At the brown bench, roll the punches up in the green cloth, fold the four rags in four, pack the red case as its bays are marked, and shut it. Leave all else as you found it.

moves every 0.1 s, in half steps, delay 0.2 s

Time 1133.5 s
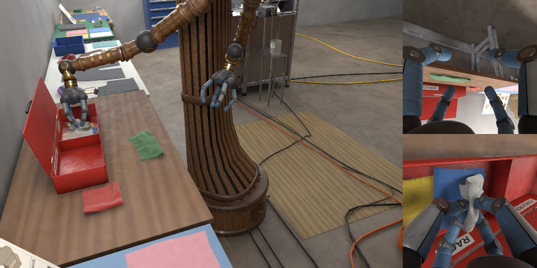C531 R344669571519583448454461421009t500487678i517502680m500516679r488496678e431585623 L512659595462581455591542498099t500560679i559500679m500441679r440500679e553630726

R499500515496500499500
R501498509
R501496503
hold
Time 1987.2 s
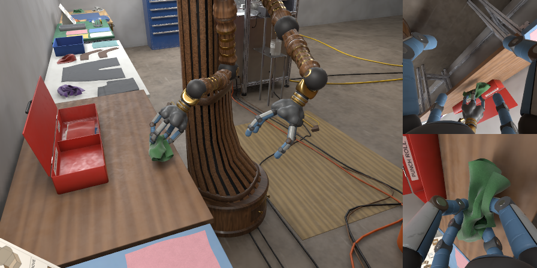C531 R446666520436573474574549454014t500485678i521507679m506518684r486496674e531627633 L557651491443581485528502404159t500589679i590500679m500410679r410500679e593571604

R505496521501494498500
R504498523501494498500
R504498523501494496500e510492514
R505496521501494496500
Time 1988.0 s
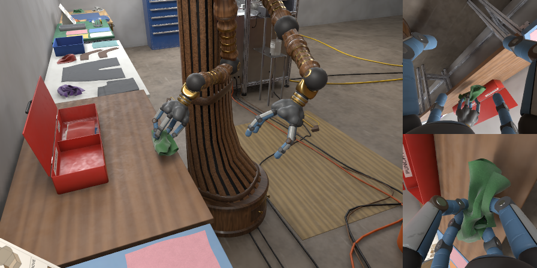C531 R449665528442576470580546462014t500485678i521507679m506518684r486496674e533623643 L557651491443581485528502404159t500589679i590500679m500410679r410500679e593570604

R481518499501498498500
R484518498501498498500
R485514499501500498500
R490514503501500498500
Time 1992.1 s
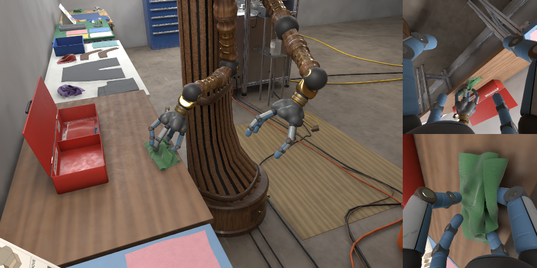C531 R447677527445579473581543460052t500465679i539499678m500536679r465500679e532625639 L556651491443581485528502404159t500589679i590500679m500410679r410500679e593570604

R501496503t500496500m500503500r495500500
Rt500495500i502500500m500503500r494500500
R500494500500502500500
Rt500495500i504500500m500504500r495500500
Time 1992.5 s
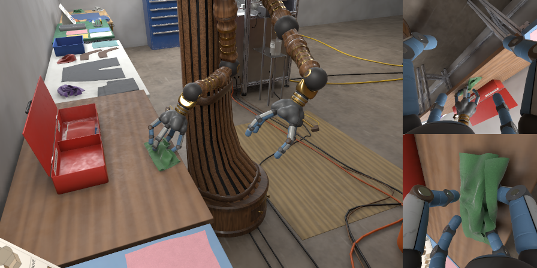C531 R447677527444579474580544460063t500459679i542500678m500542679r460500679e532625639 L556651491443581485528502404159t500589679i590500679m500410679r410500679e593570604

R500494500t500497500
Rt500495500i505500500m500506500r495500500
R501496503500502500500t500497500m500504500
R501496503t500494500i506500500m500506500r494500500
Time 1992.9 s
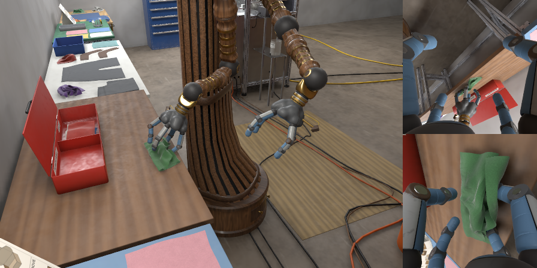C531 R447676527444579475580544459072t500454679i546500678m500545679r454500679e532625638 L556651491443581485528502404159t500589679i590500679m500410679r410500679e593570604

R502494501t500497500i503500500m500503500r497500500
R502494501497502501500t500494500i506500500m500506500r494500500
Rt500497500i503500500m500503500r497500500
R501496503t500494500i506500500m500506500r494500500
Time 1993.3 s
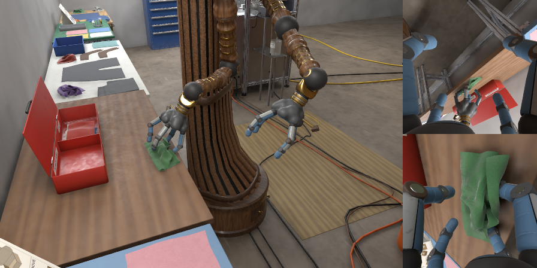C531 R448675527444579475580544458083t500448679i551500679m500551679r449500679e532625638 L556651491443581485528502404159t500589679i590500679m500410679r410500679e593570604

R501496503499502502500t500497500i503500500m500503500r497500500
R501496503t500494500i506500500m500506500r494500500
R501496503t500498500i503500500m500503500r497500500
R502496501t500494500i507500500m500507500r493500500
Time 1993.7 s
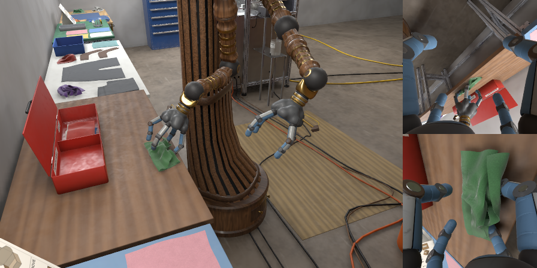C531 R448675526443578475579544457094t500443679i557500679m500557679r443500679e533625638 L556651491443581485528502404159t500589679i590500679m500410679r410500679e593570604

R502496501499502502500t500497500i503500500m500503500r497500500
R502494501t500494500i507500500m500507500r493500500
Rt500498500i503500500m500503500r497500500
R501496503t500494500i507500500m500507500r493500500
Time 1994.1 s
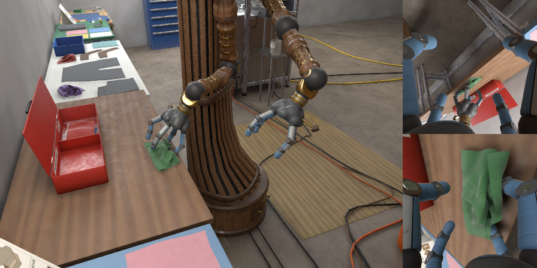C531 R448674526442577476578545456105t500437679i562500679m500562679r438500679e533625638 L556651491443581485528502404159t500589679i590500679m500410679r410500679e593570604

R501496503499502502500
hold
R499498502
hold
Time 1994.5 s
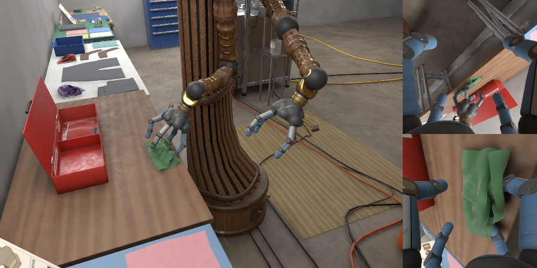C531 R449673526441577476577545455117t500432679i568500679m500568679r432500679e533625638 L556651491443581485528502404159t500589679i590500679m500410679r410500679e593570604

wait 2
R507498505t500498500i502500500m500502500r498500500
R512498507t500497500i503500500m500503500r497500500
R515498510500502500500t500497500i503500500m500503500
R515498510t500498500r498500500
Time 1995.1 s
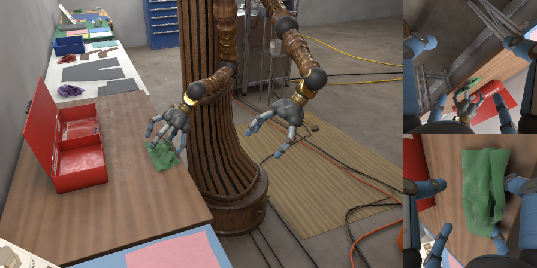C531 R449673526440577476577546455120t500430679i570500679m500570679r430500679e533625639 L556651491443581485528502404159t500589679i590500679m500410679r410500679e593570604

R516498508t500497500i503500500m500503500r497500500
R516498508
R517498511501502498500
R523498513501504496500
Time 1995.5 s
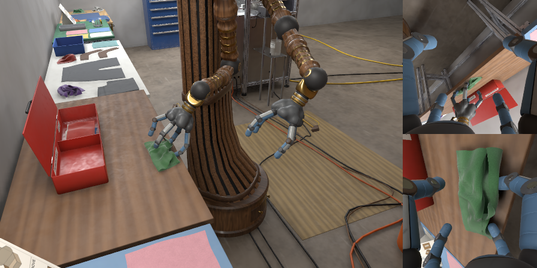C531 R453673528440577477576546454126t500427679i573500679m500573679r427500679e534624641 L557651491443581485528502404159t500589679i590500679m500410679r410500679e593570604

R527498512502504494500e512498502
R524496511502502494500
R514482509504500491500
R505468504504500484500
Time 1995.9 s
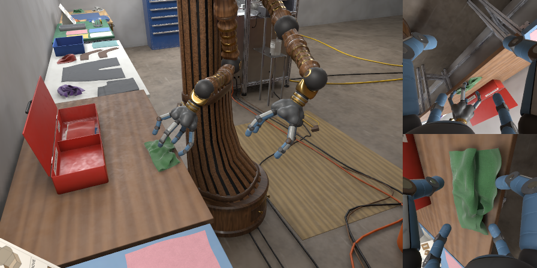C531 R458673530441578479576544453129t500425679i574500679m500574679r426500679e536623643 L556651491443581485528502404159t500589679i590500679m500410679r410500679e593570603

R499462502505500481500
R497464501507500481500
R490472498508500478500
R480484497511502470500
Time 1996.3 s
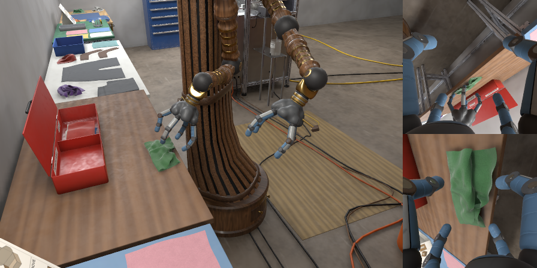C531 R461668531450584481580538454130t500425679i575500679m500574679r426500679e535624640 L556651491443581485528502404159t500589679i590500679m500410679r410500679e593570603

R475488493513502466500
R475490493512500468500
R475490493512500468500
R476490495511500470500
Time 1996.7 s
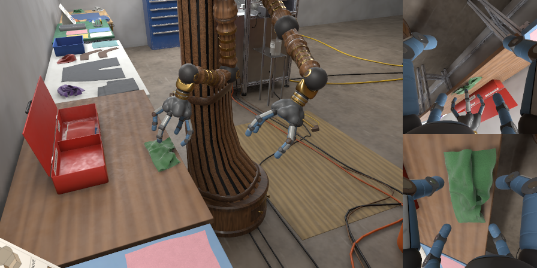C531 R458664530468594488586524456130t500425679i575500679m500574679r426500679e530630625 L557651491443581485528502404159t500589679i590500679m500410679r410500679e593570604

R485492499507500481500
hold
hold
R499498502500500500500
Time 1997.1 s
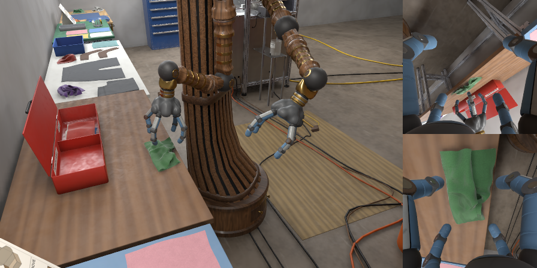C531 R454663528487599495590510458130t500425679i575500679m500574679r426500679e522633608 L556651491443581485528502404159t500589679i590500679m500410679r410500679e593570604

hold
R497500503t500503500i497500500m500497500r502500500
R490504505499500502500t500504500i495500500m500495500r505500500
R483506506499500504500t500502500i498500500m500498500r502500500
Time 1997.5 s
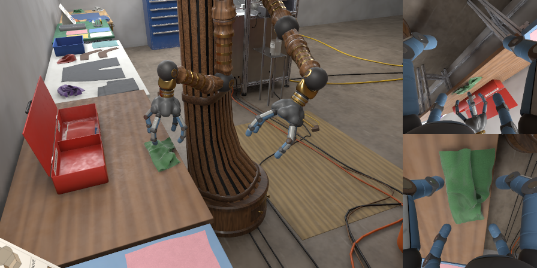C531 R454662528487599495590509458130t500425679i575500679m500574679r426500679e522633608 L557651491443581485528502404159t500589679i590500679m500410679r410500679e593570604

R479506505498500506500t500501500i498500500m500499500r502500500
R478506507498500506500t500505500i493500500m500493500r507500500
R478508507498500506500t500502500i498500500m500498500r502500500
R479508505498500506500t500505500i495500500m500495500r505500500
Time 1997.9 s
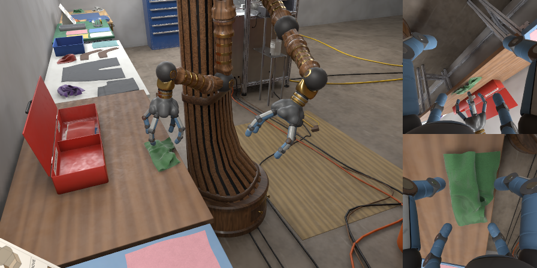C531 R451664529485599494590511458123t500428679i571500679m500571679r429500679e522633608 L556651491443581485528502404159t500589679i590500679m500410679r410500679e593570604

R477506504498500506500t500505500i496500500m500496500r504500500
R477506504498500506500i495500500m500495500r505500500
R479506505497500507500t500505500i495500500m500495500r505500500
R478508507497500507500t500502500i497500500
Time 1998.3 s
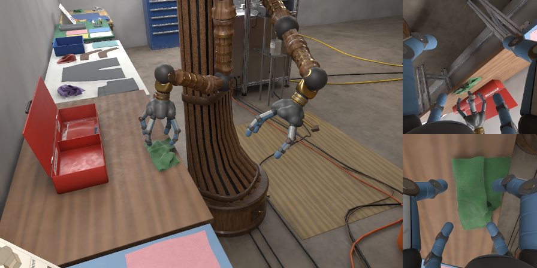C531 R446666530481598493589514458113t500434679i566500679m500566679r434500679e522633609 L556651491443581485528502404159t500589679i590500679m500410679r410500679e593570604

R478508507498500506500t500507499i491500499m500490498r509500499
R478506507498500506500t500504500i496500500m500495500r504500500
R479506505498500506500t500505500i495500500m500495500r505500500
R479506505496500505500t500504501i496500501m500496501r504500501
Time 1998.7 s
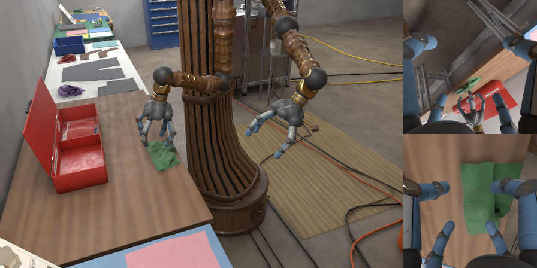C531 R442667530477597492589518458101t500439679i560500679m500560679r440500679e523633610 L556651491443581485528502404159t500589679i590500679m500410679r410500679e593570604

R479506505496500505500t500504500r504500500
R479508505498500506500t500501500i498500500m500498500r502500500
R485512505t500506499i492500498m500492498r508500498
R491516501t500502500i498500500m500499500r502500500
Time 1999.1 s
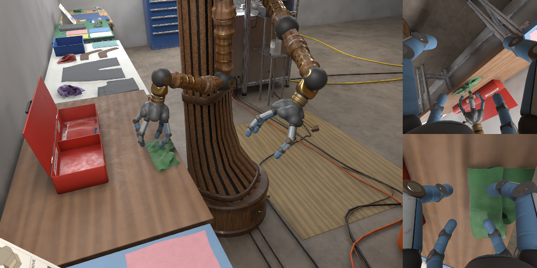C531 R437669531473596490588520457089t500445679i555500679m500554679r445500679e523633611 L556651491443581485528502404159t500589679i590500679m500410679r410500679e593570604

R494518500t500503499i495500499m500495499r504500499
R496518500t500499501i502500501m500503501r498500501
R497516501
R499512502
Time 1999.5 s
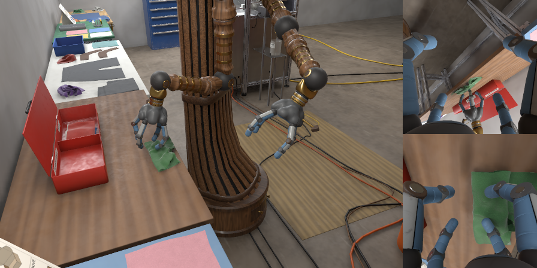C531 R434673531472595490588521457082t500449678i550500678m500550678r450500678e523633611 L556651491443581485528502404159t500589679i590500679m500410679r410500679e593570604

hold
hold
hold
Ri502500500
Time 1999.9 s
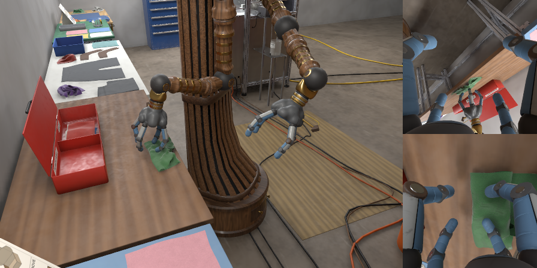C531 R434675530472595490588521457084t500448679i551500679m500552679r448500679e523633612 L556651491443581485528502404159t500589679i590500679m500410679r410500679e593570604

hold
R499502504
R499506504
R497506501
R492506499i502501501m501502501
R487506500i503501501m501503501
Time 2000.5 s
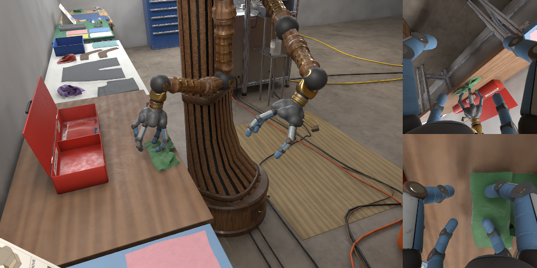C531 R434675530472595489588521457084t500448679i551499678m499551678r448500679e523633612 L556651491443581485528502404159t500589679i590500679m500410679r410500679e593570604

R485506499i503502501
R485506499
R485506499i503501501m501504501
R485504499
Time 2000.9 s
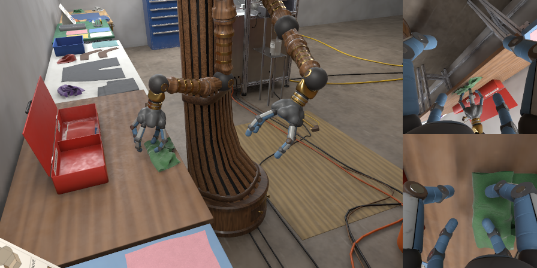C531 R433676530473596489588520457084t500448679i552500678m500551678r448500679e522633610 L557651491443581485528502404159t500589679i590500679m500410679r410500679e593570603

R485506499
R485506499i502500501m500504502
R485506499
R485506499m499503502
